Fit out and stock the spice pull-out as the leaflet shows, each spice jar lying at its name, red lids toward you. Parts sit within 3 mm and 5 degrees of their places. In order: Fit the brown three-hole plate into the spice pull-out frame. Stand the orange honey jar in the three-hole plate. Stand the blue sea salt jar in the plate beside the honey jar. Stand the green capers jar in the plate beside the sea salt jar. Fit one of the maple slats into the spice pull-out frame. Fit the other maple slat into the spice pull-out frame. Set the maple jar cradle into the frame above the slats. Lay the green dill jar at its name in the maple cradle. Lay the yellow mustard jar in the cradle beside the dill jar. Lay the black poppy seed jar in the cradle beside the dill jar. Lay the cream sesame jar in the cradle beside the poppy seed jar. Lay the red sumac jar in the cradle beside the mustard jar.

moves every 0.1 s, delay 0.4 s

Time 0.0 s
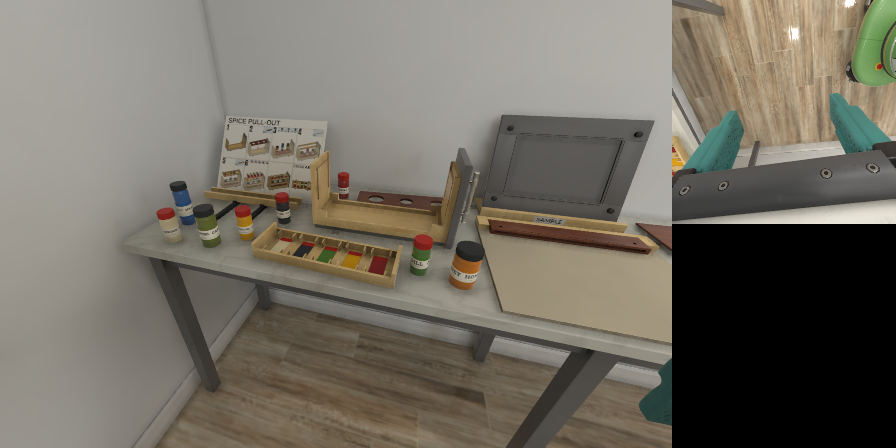C530 R553549260503600502477502403094e615506209 E529530

hold
R507500503
R518501507501501499500
R533502507503502499500
R548503504505502498500
R558504498506503497500
R561505490507503497500e510504441
R562505485508504497500
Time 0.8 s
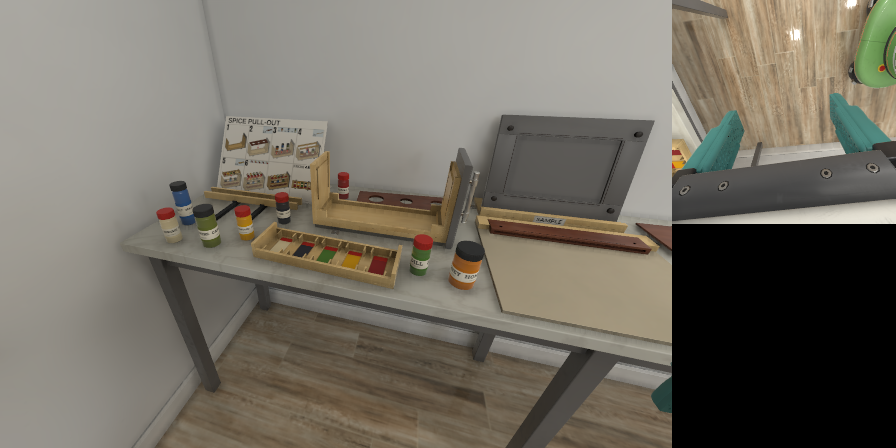C530 R558549262503600502476503403094e616506208 E529530

R562504483508504496500
R561504482509504496500
R561504480509505496500
R560505477509505496500
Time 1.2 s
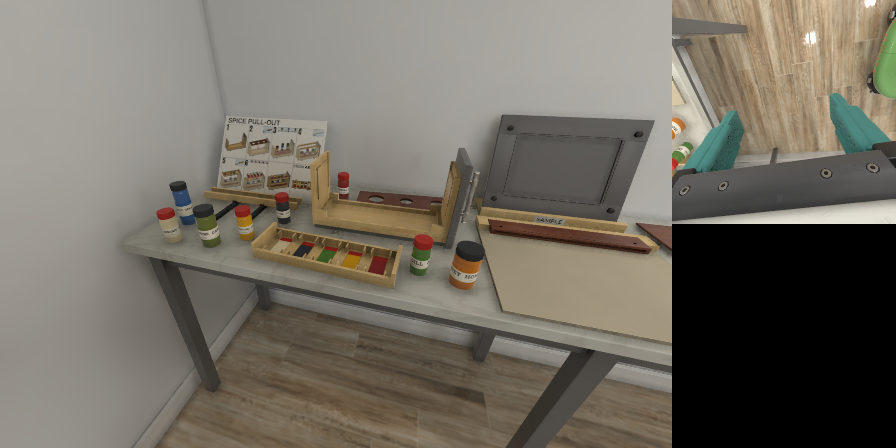C530 R582552260507599511473513405094e622511189 E529530

R558505475510505496500
R555505474509504497500
R552505475508504497500
R544504480506503497500
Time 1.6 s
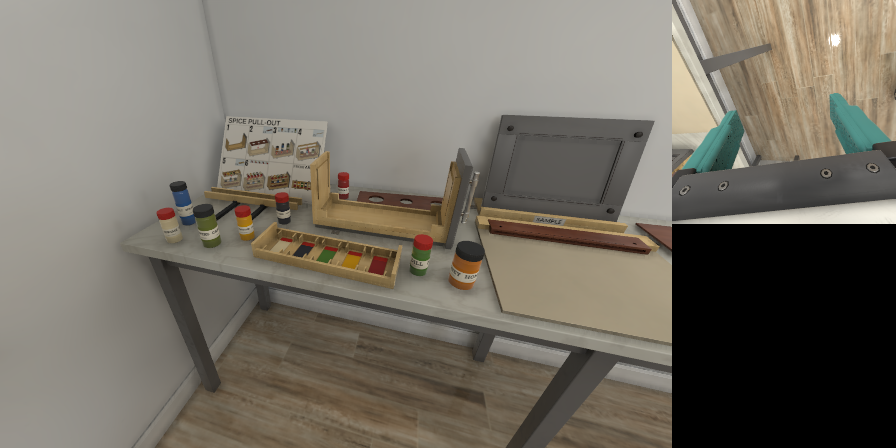C530 R608554252513596523467526409094e623518164 E529530

R532502486504502498500
R518501494502501499500
R508501498
hold
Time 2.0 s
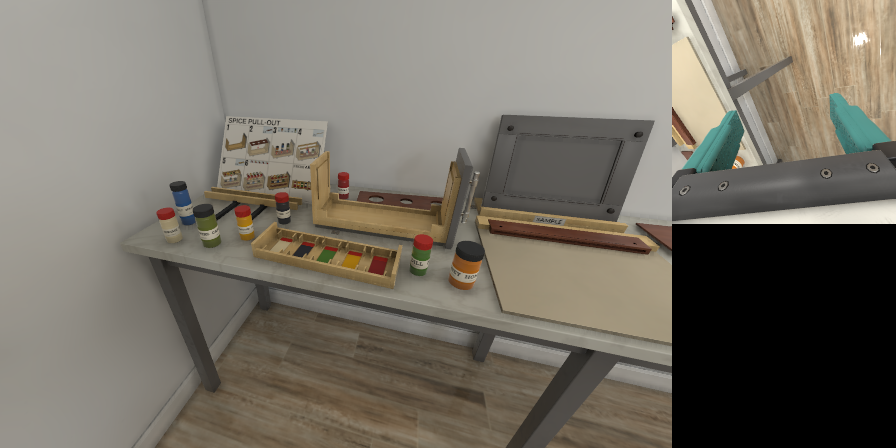C530 R631556241519592535464539416094e619529145 E529530

hold
hold
hold
R499499500
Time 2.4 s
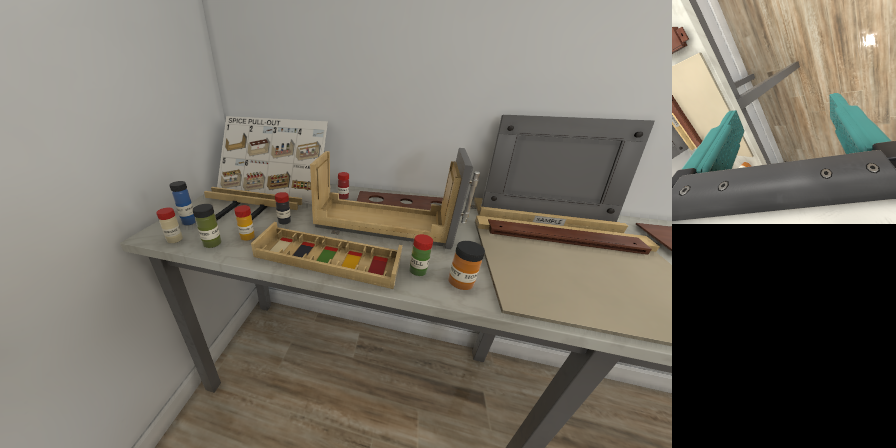C530 R638556239520591537463542417094e617532140 E529530

R499494500e501499501
R500486500e501492501
R500479500e500482499
R500474499e500476499
R500473500e500475500
R500478500e500479500
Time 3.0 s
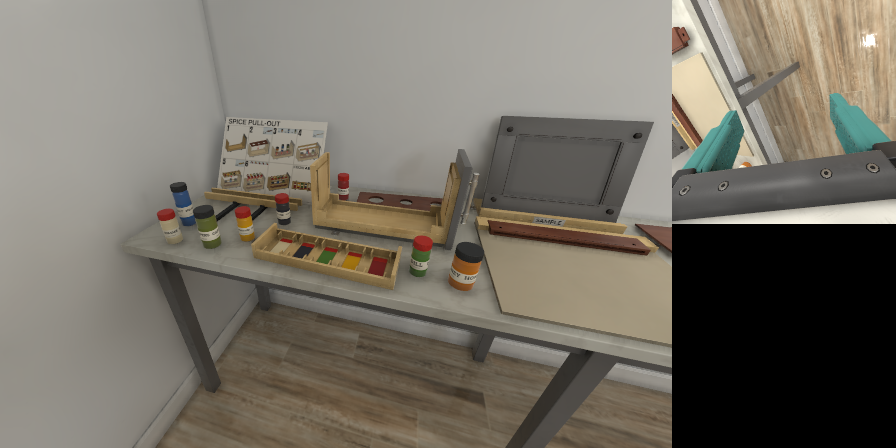C530 R638556239521591537463542417094e617534141 E529530

R500483500e500483499
R500481500e500481499
R500482500e500480499
R499488500
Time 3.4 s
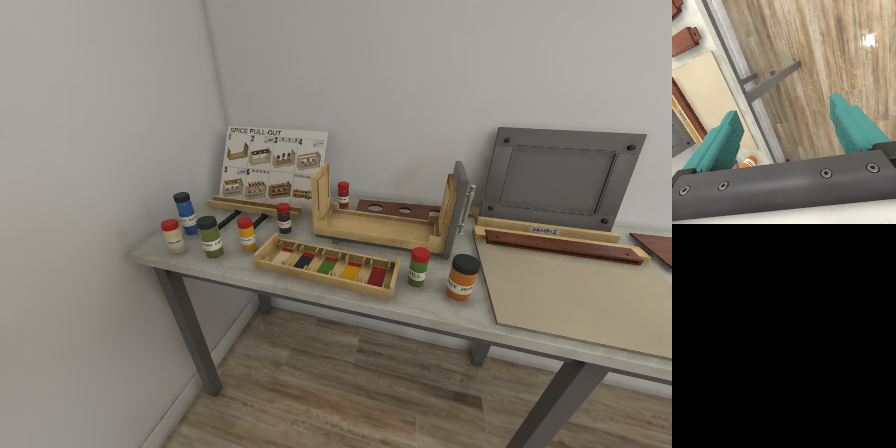C530 R638554239521591537463542417094e617533141 E529530

hold
Re500500499
hold
hold
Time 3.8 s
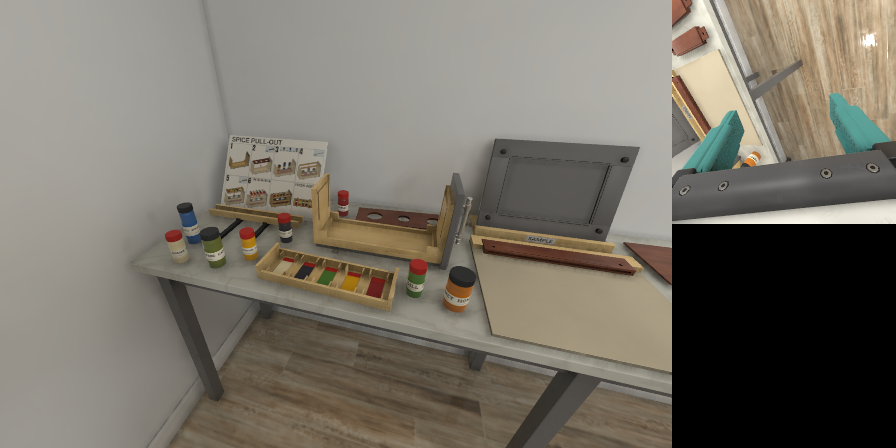C530 R638556239521591537463542417094e617534141 E529530

hold
R500499500 B501501500
B503503501
B507506502
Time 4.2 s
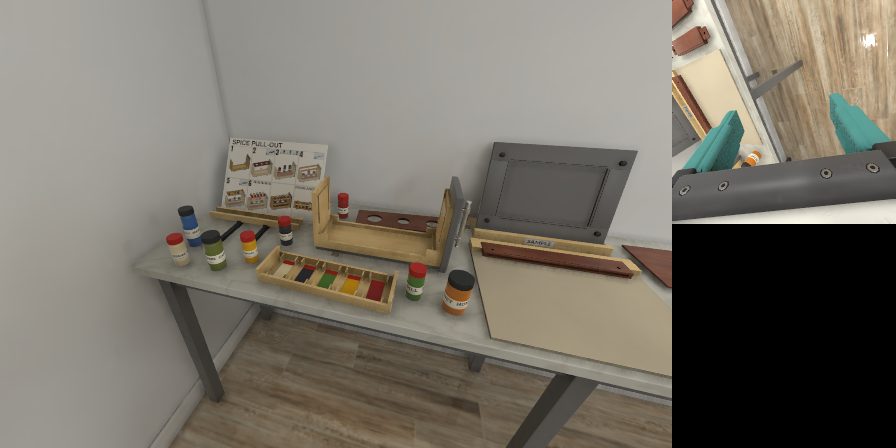C530 R638557239521591537463542417094e617534141 E529530

B510509503
B514513504
B518517505
B522520505
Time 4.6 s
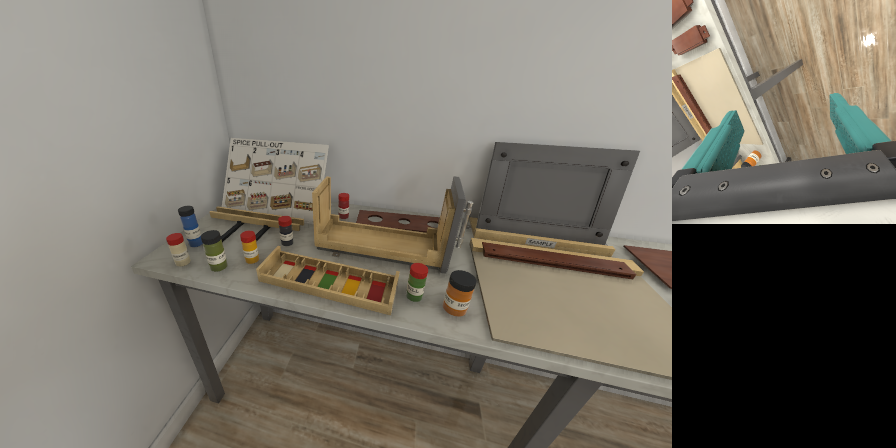C530 R638557239521591537463542417094e617534140 E529530

B525523506
B527526507
B530528509
B533531509
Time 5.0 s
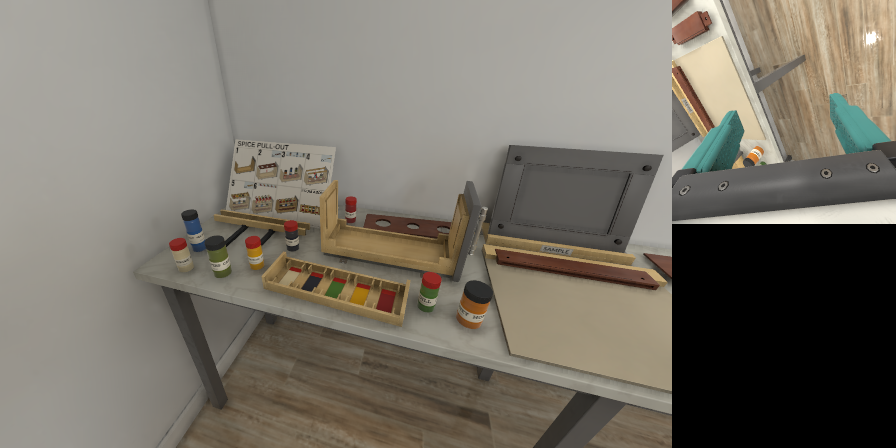C530 R638557239521591537463542417094e618534139 E529530

B536533510
B538535510
B539537511
B541539511
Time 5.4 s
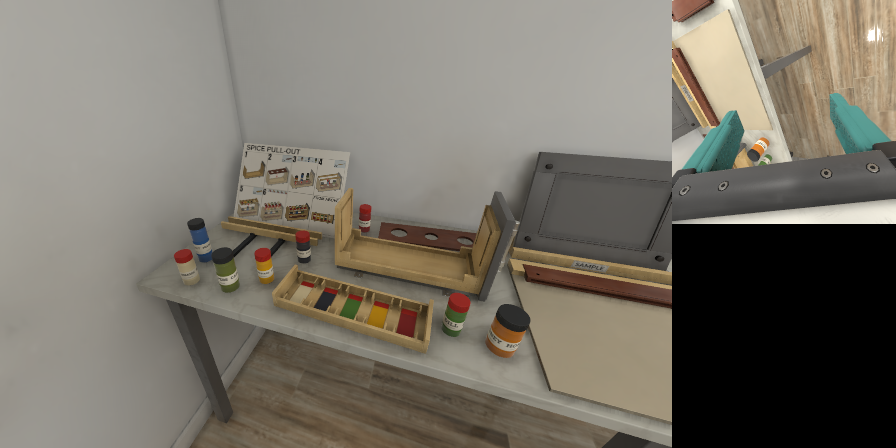C530 R638557239521591537463542417094e618534138 E529530

B542540511
B543540512
B544541512
B544542512
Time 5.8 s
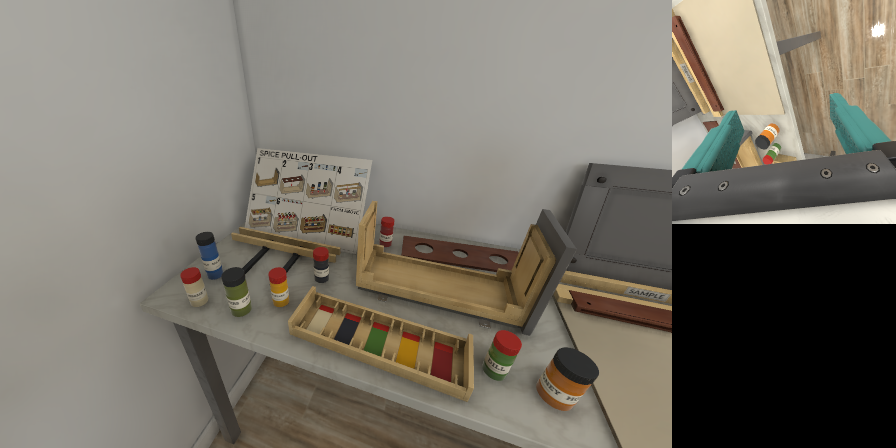C530 R638557239521591537463542417094e618534137 E529530

B544542512
B544541512
B544540512
B543540512
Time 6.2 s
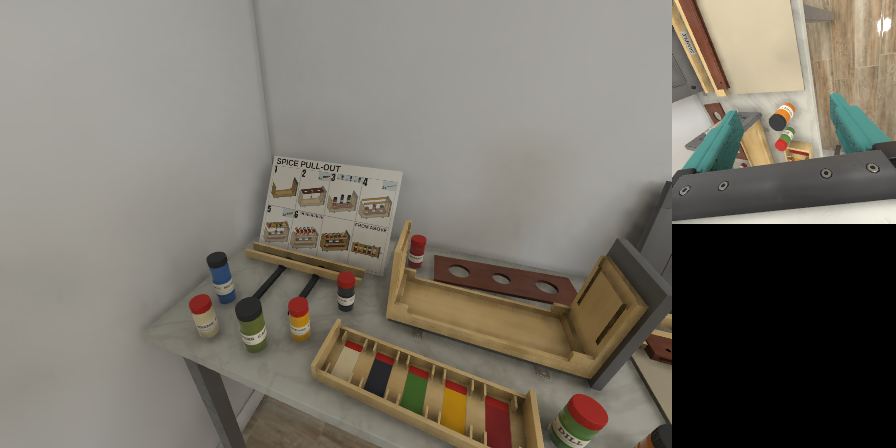C530 R638557239521591537463542417094e618534137 E529530

B541539511
B539537510
B537535510
B536533510
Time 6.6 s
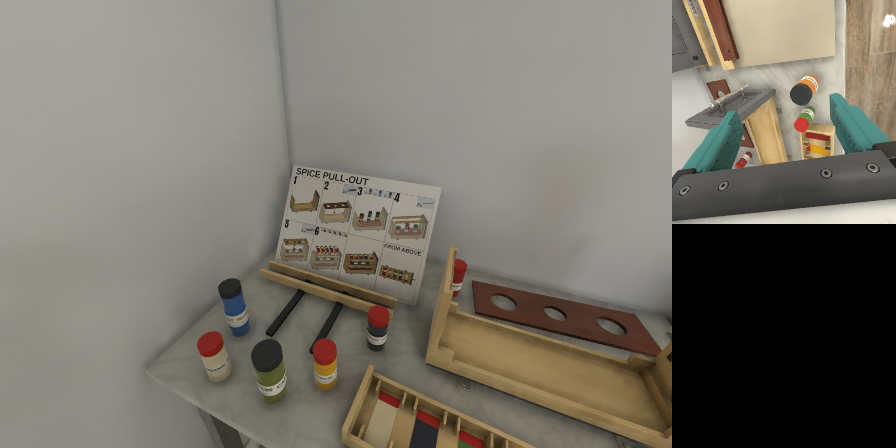C530 R638557239521591537463542417094e618534137 E529530

B533531509
B530528508
B528526507
B525523507
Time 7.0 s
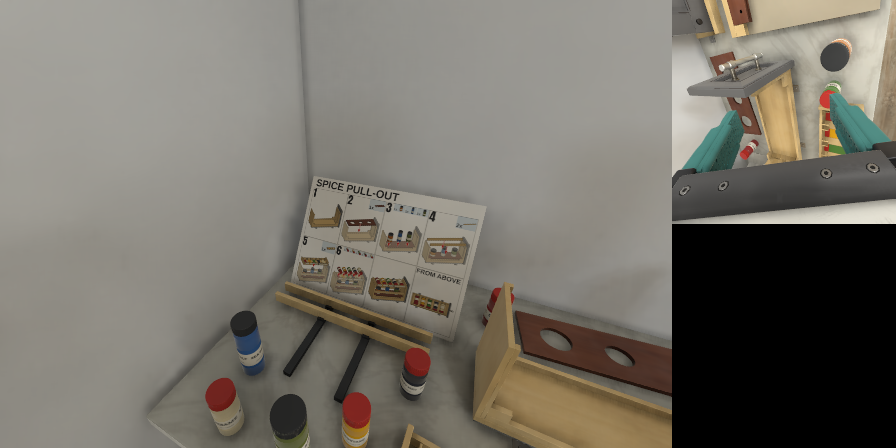C530 R638557239521591537463542417094e618534138 E529530

B521520506
B518516505
B514513504
B511510503
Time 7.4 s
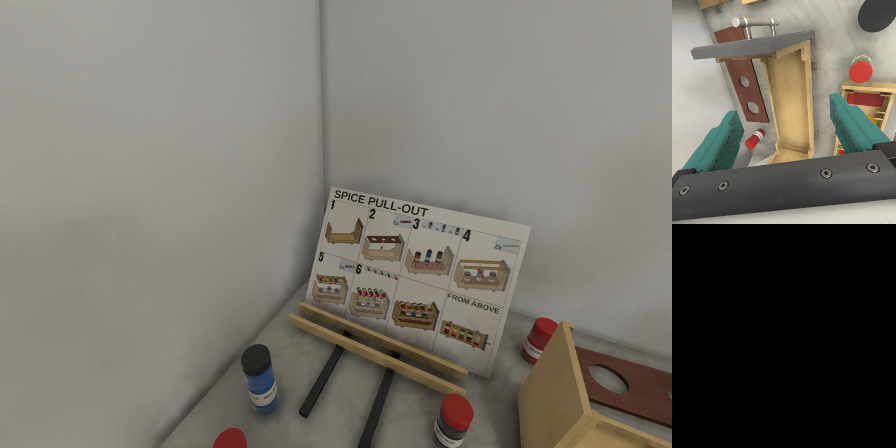C530 R638557239521591537463542417094e618534139 E529530

B507507502
hold
hold
hold
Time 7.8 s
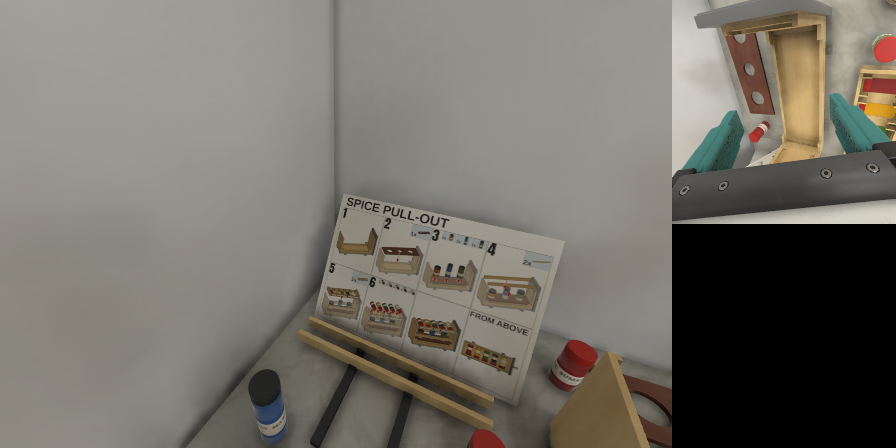C530 R638557239521591537463542417094e617534140 E529530

hold
hold
hold
E487507
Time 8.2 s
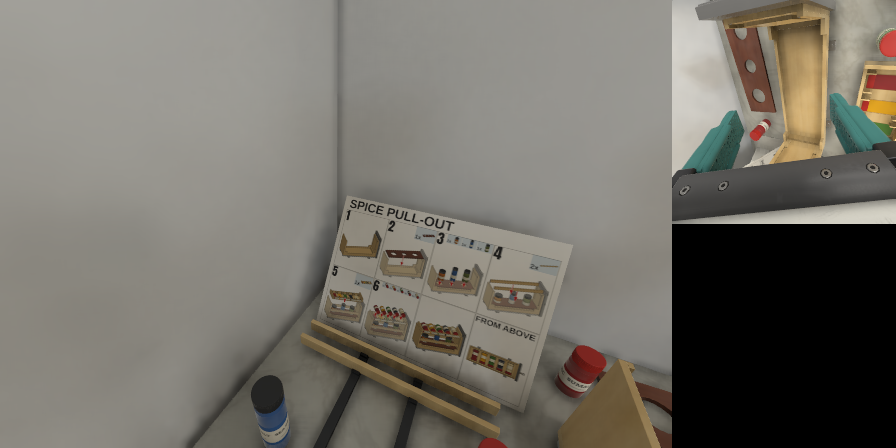C530 R638557239521591537463542417094e617534141 E529530

E461522
E427541
E396558
E375570
E368575
E375570
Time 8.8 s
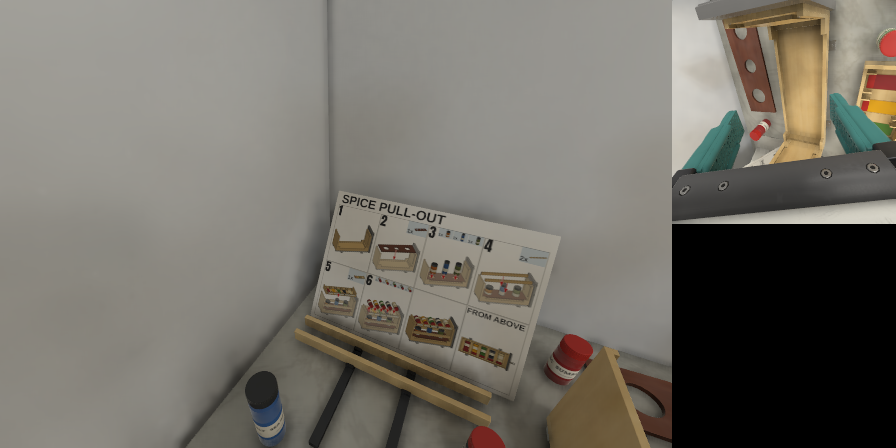C532 R637556246519591538468542415094e622533147 E526532

E397558
E431539
hold
hold
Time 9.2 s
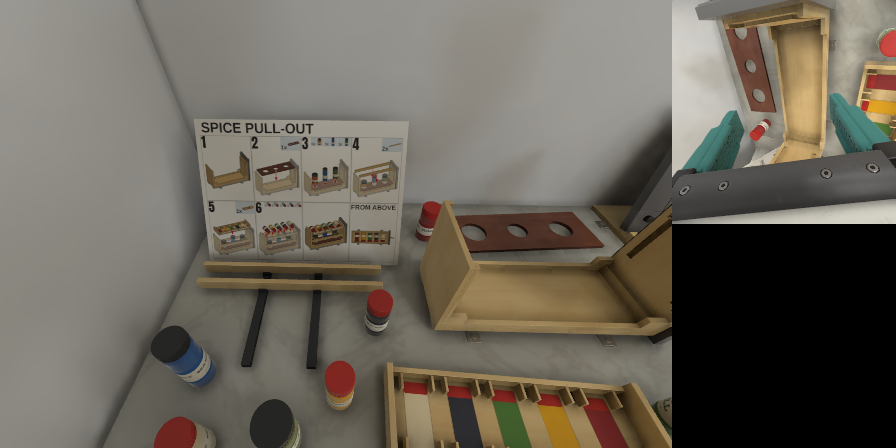C548 R613551309499591542511542410094e646528215 E498548

hold
hold
hold
hold
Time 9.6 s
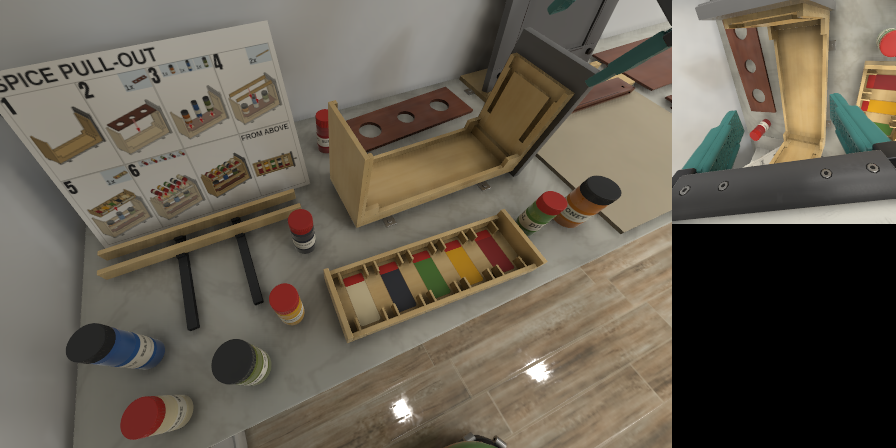C559 R579547345484591539543542420094e643524269 E477559

R499501501
R496508507
R492516516500500500460
R485522528500500500460
R478525538500500500460
R474527545497500498500
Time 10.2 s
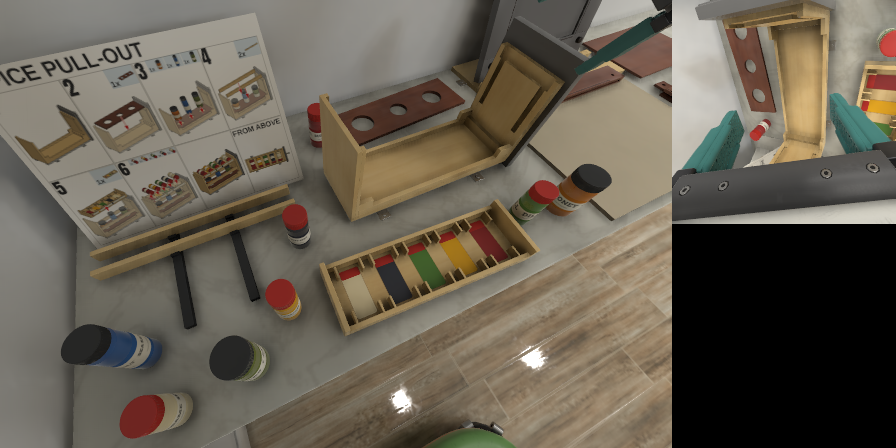C560 R577547347483591539544542421094e642524271 E476560

R473527547493500497500
R474530546489500495466
R476535543486500493500
R479540539484500492500
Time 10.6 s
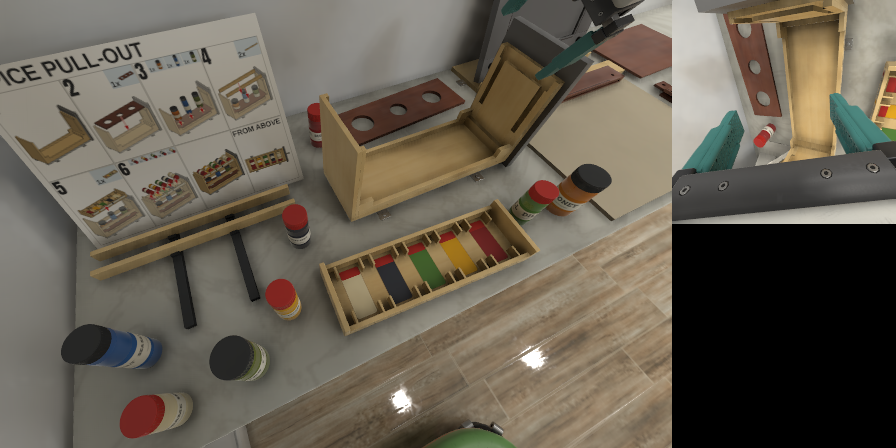C560 R571556358483591538544542420094e637527281 E476560

R482543535484500492500
R485545530486500493500
R487546526489500495500
R489547523493500497500
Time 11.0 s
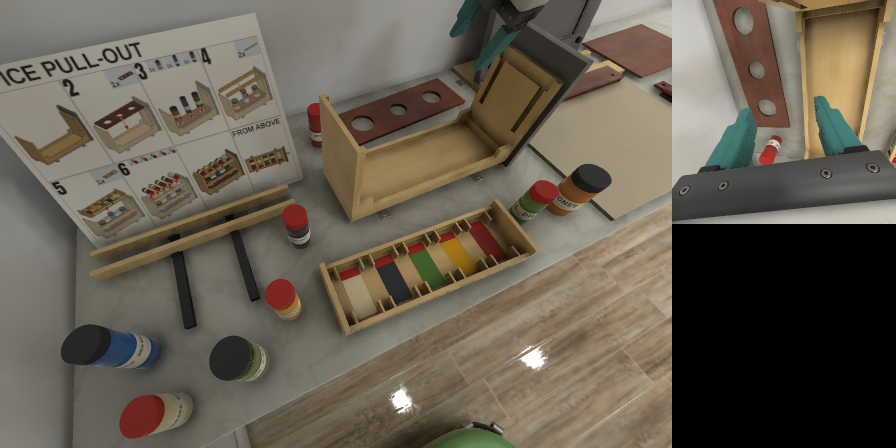C560 R560569377489597523546525415059e618527301 E476560

R490547522
R493541516
R497531508
R499517503
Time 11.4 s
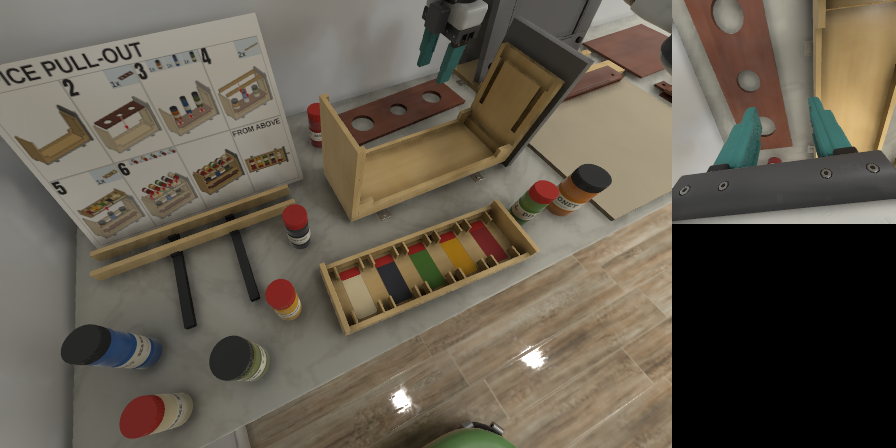C560 R553588390499600502548502412052e591531315 E476560

R499507501
hold
hold
hold
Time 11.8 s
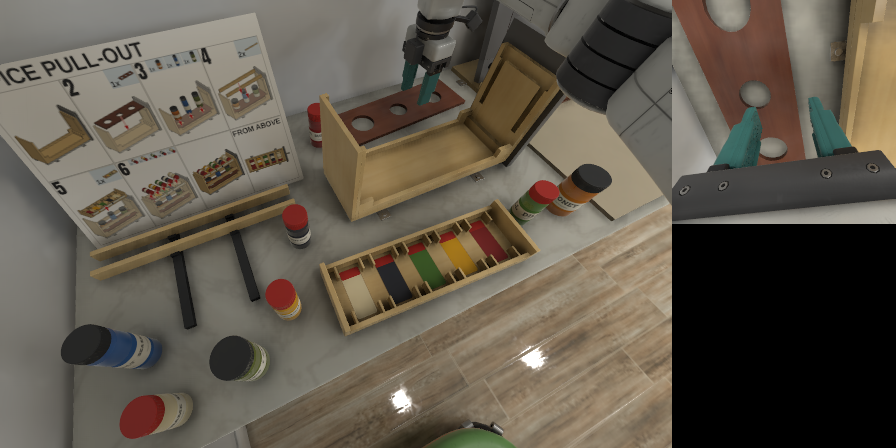C560 R550605397500600499548499412052e576539319 E476560

hold
hold
R500498500
hold
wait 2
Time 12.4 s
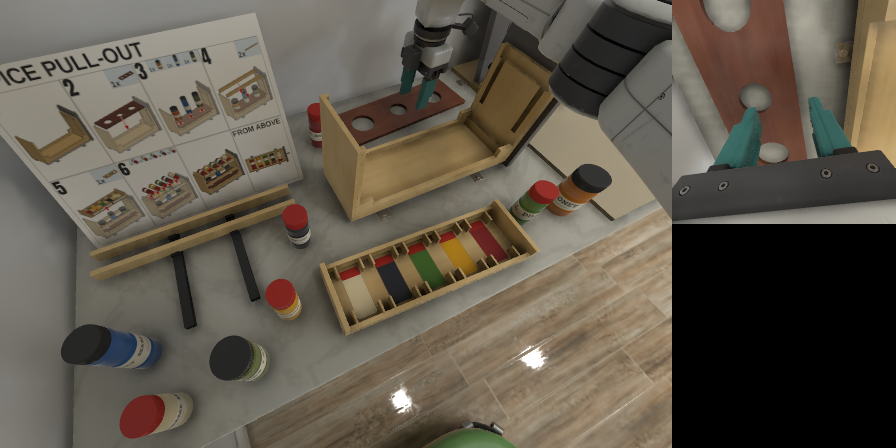C560 R550607397500600500548500412052e575540319 E476560

R500511500
R501522500
R501529499
R500529499
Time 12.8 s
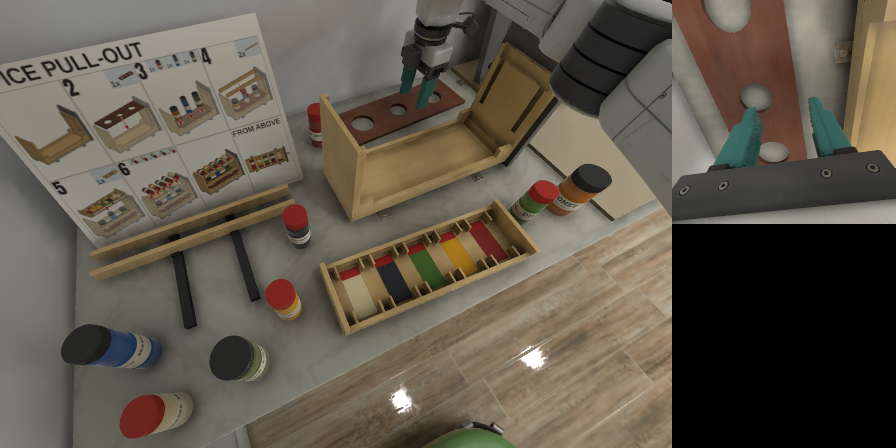C560 R550607397500600500548500412052e575539319 E476560

R500524500
R500517500
R501508500
hold
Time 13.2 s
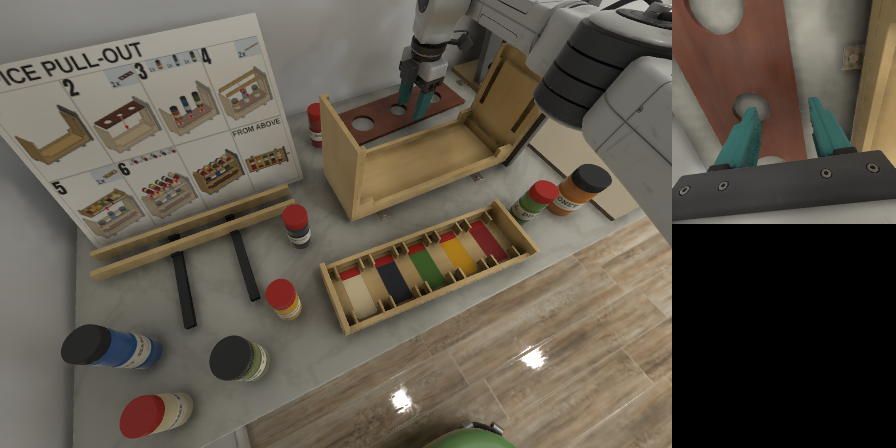C560 R550616397500600500548500412052e573543319 E476560

hold
R499499500500500499472
hold
hold
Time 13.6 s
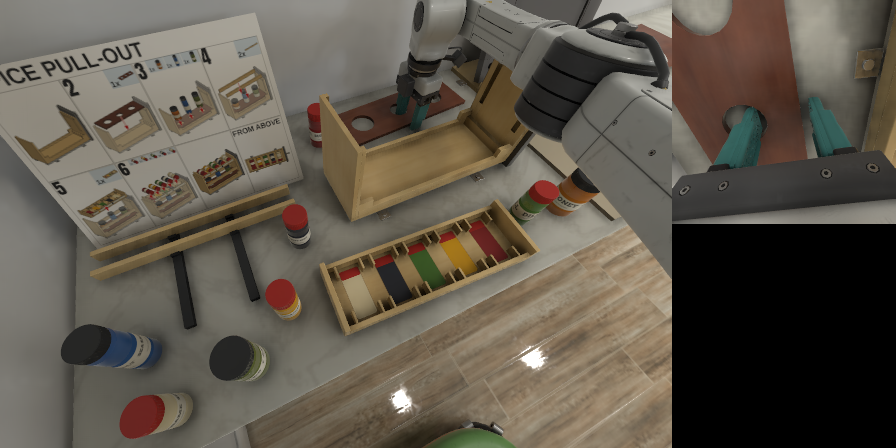C560 R550622397500600500548500412052e569547318 E476560

hold
hold
hold
hold
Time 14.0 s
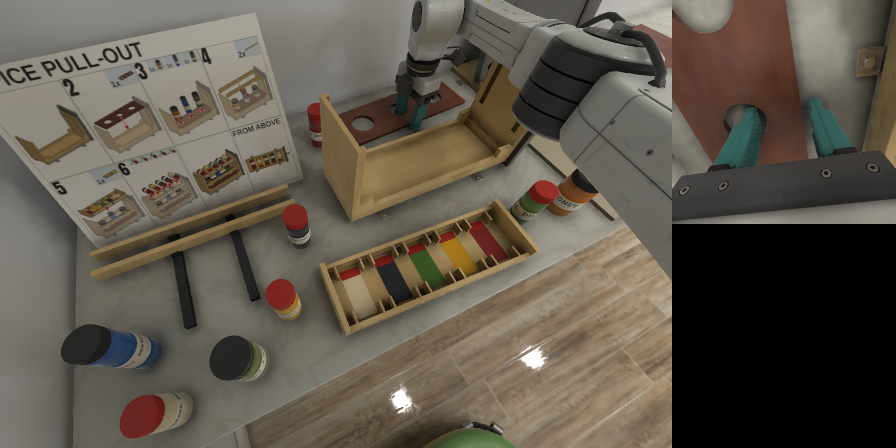C560 R550622397501600500548500412052e569547319 E476560

hold
hold
hold
R500490500500500501500
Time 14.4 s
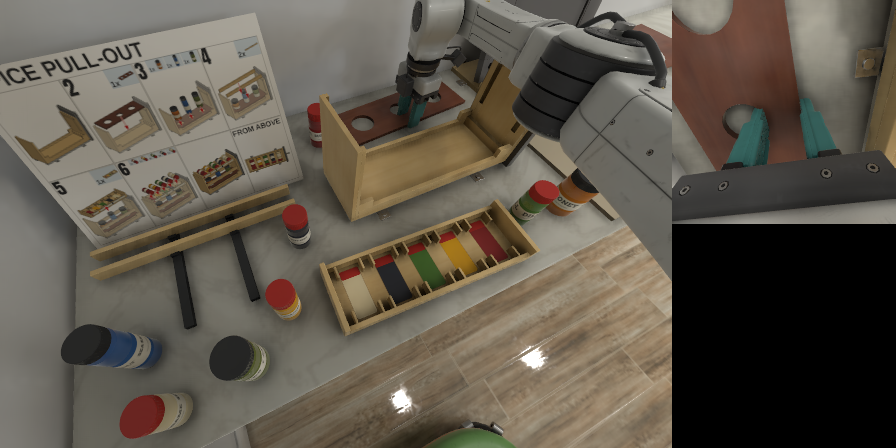C560 R550622397501600500548499412036e569547319 E476560

R500478500
R500461500500500501500
R499450500499500502500
R500441500499501503500
R500438499499501503500
R499436499499501504500
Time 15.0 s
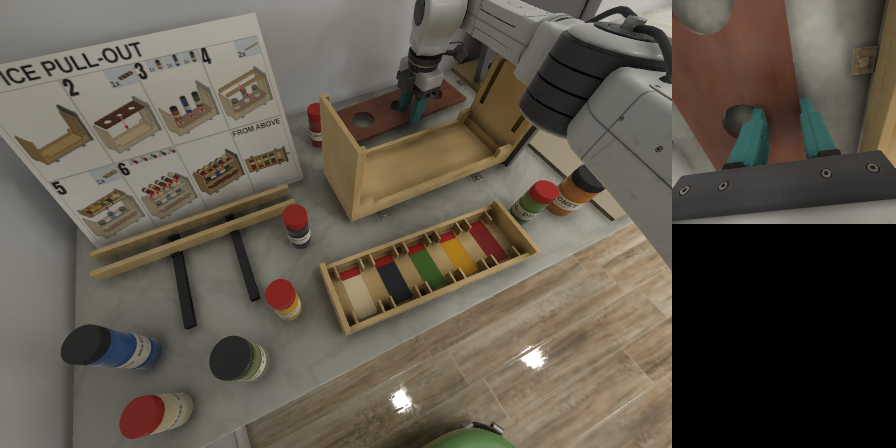C560 R550618397500600500548500412035e571545319 E476560

R498436499498501504500
R499437497498502504500
R499437494498501504500
R500439487498501504500
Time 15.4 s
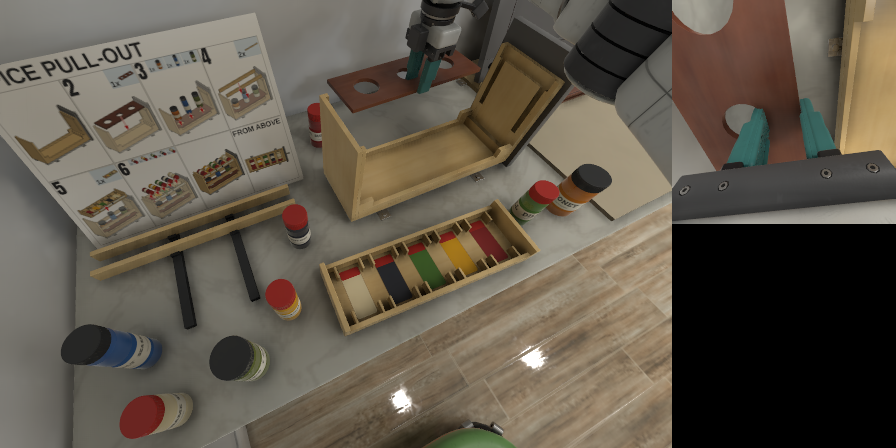C560 R550595397497600499547500412035e577534319 E476560

R500442479498501504500
R502452467498501504500
R502461456498501504500
R503477448498502504500e556497478
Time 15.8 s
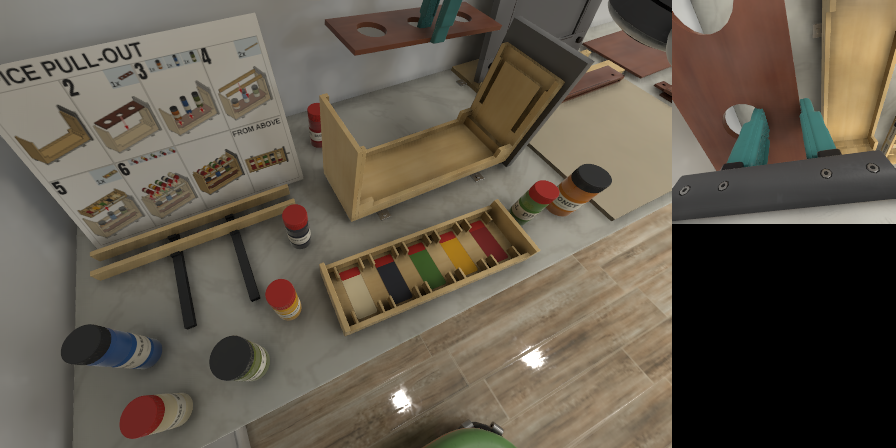C560 R550568396491599496545500411035e577520319 E476560

R503489444498501504500e556494473
R504499440497501504500e553493470
R503503438497501504500e549498468
R503514443497501504500
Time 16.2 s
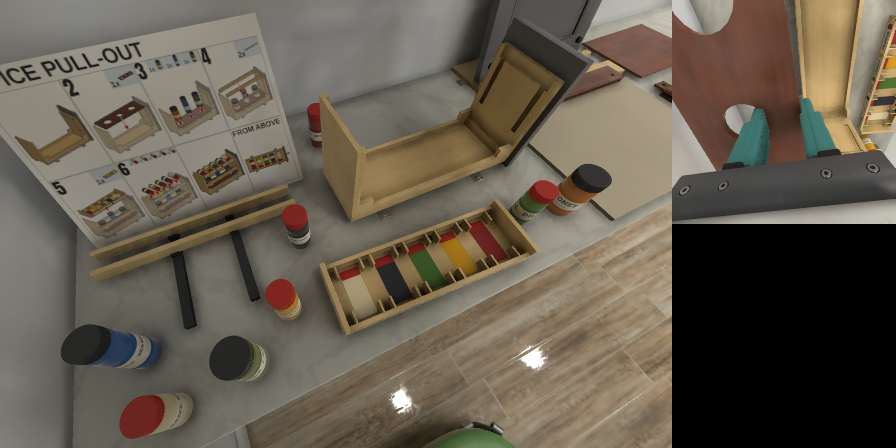C560 R550547383485599494544501410035e591513314 E476560

R502525453498501504500
R502534470498501503500
R501539487
R501541498
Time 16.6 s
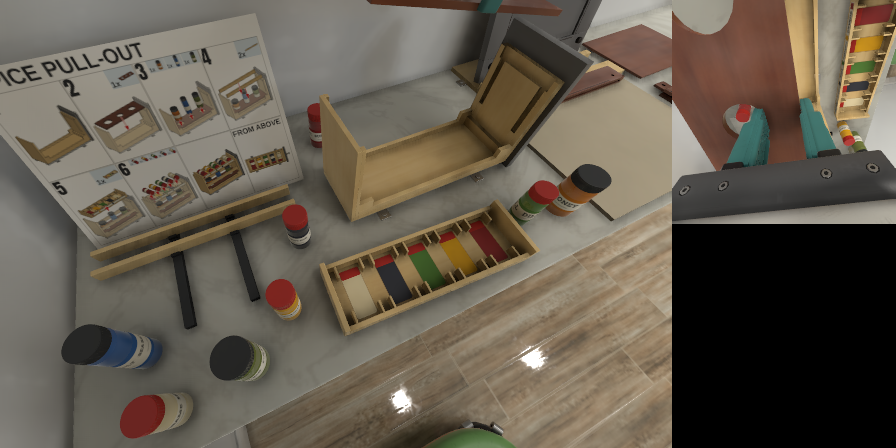C560 R551545359481598492542501409035e613510302 E476560

R502540501
R502540501501500500500
R501542501501500499500
R501544500501500498500
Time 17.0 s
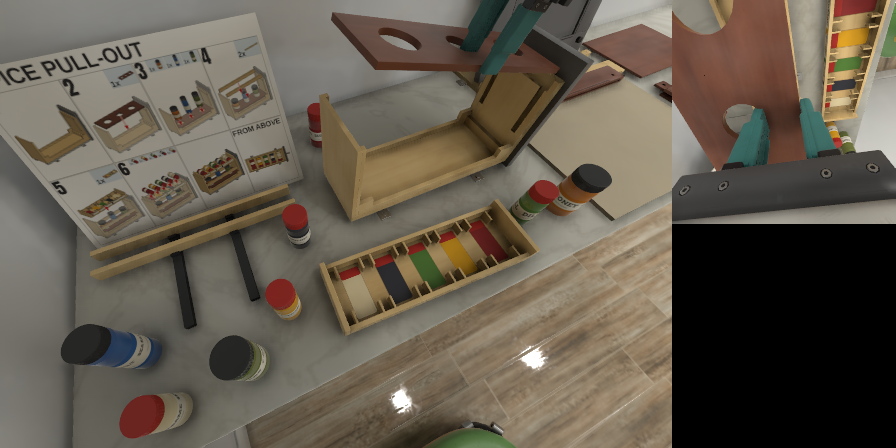C560 R552558345477597489541500409035e624519295 E476560

R500545500502500497500
R500538500
R500528500501500498500
R501516500
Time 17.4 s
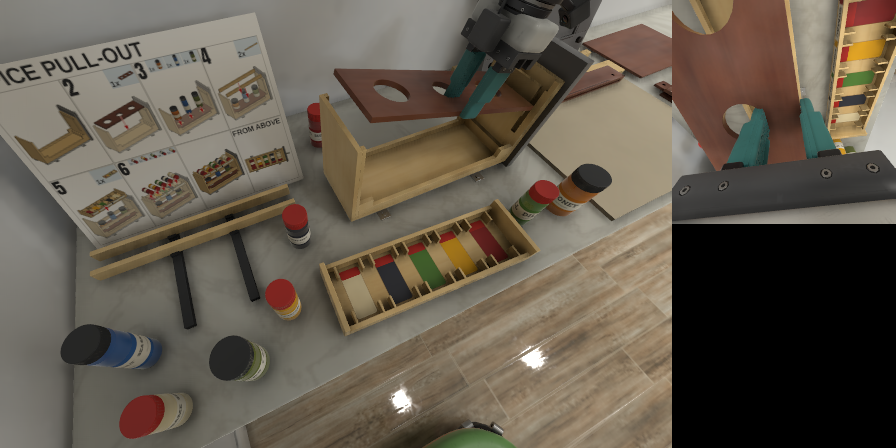C560 R553576346478597490541500409035e625528295 E476560

hold
R500500500
hold
hold
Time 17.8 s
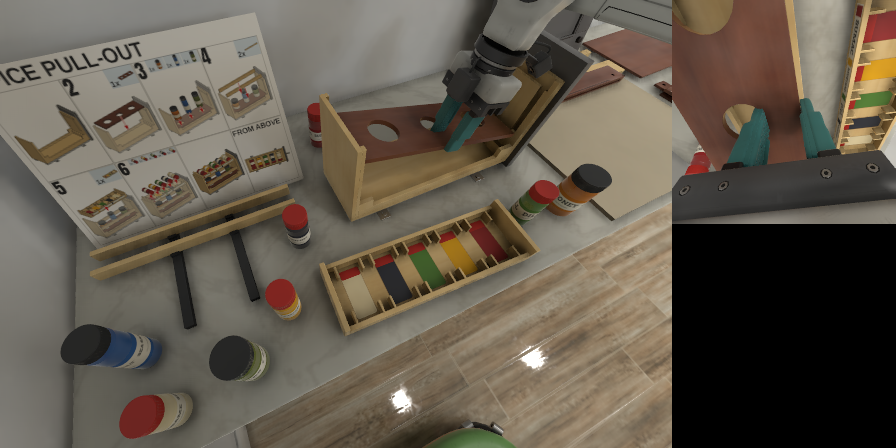C560 R553592345481598491541499409035e624536295 E476560

R500503499502500497500
R499509499504500493500
R498514500506499491500e495498505
R499515501508500490500
R500516501509500493500
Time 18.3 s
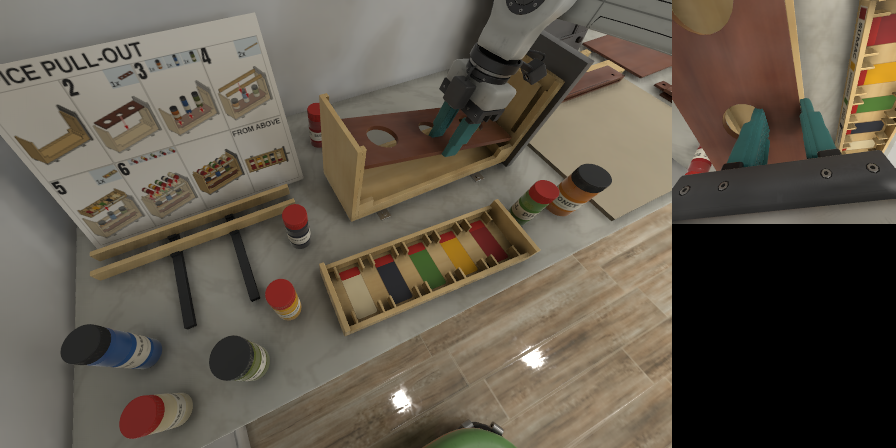C560 R553594346482598491541499409035e624536295 E476560

R500514500510500497500
R500512500507500500500
R500509500
R501506499
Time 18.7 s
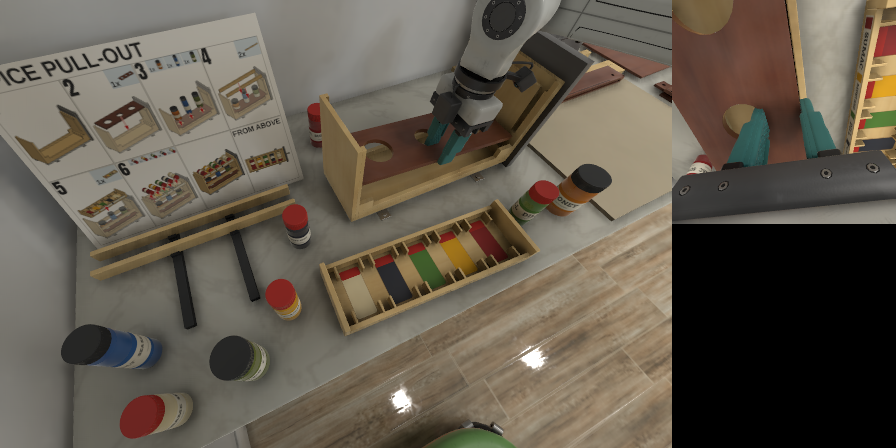C560 R552600346494600499541502409035e622535297 E476560

R501502497
R501500497498500499500
R501500498494500497500
R500501499494499497500
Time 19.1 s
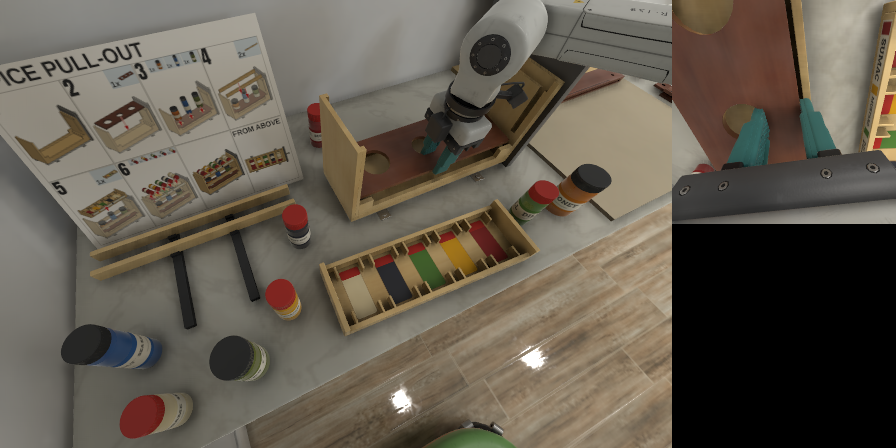C560 R552606346496600509541509409035e623537296 E476560

R500503500496499498500
R500505500498499499500
R500506500
R500504500
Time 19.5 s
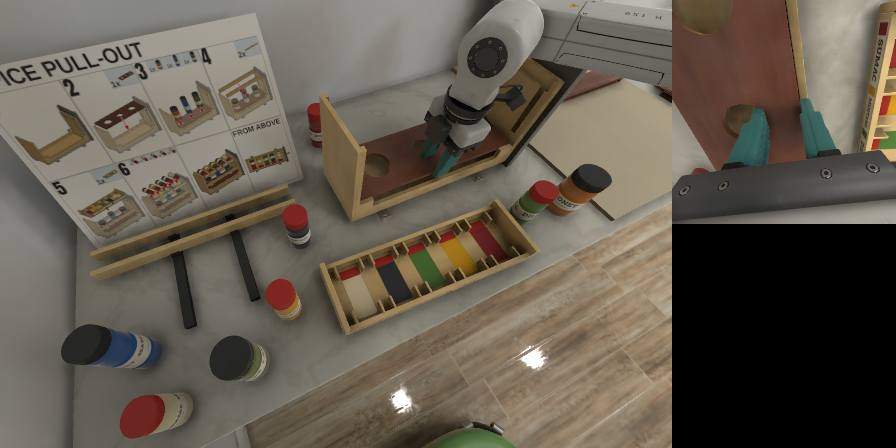C560 R553606345498600505541505409035e622537297 E476560

hold
R499500500500500500500
hold
hold
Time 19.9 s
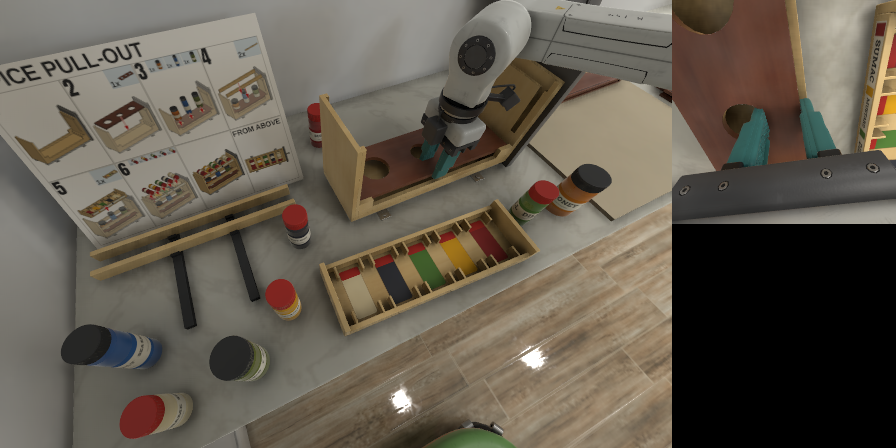C560 R553609345500600500541500409035e620538298 E476560

R500500500500500500515
hold
hold
hold
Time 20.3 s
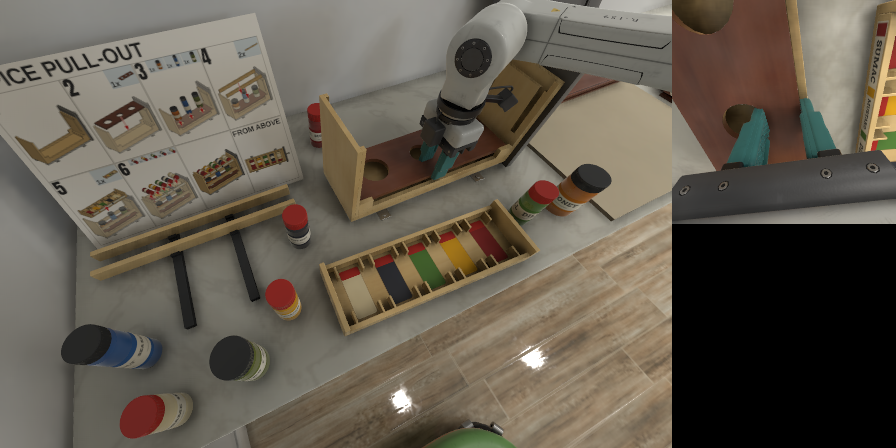C560 R553609345501600500541500409035e619538299 E476560

hold
hold
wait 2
R500490500
R500481500
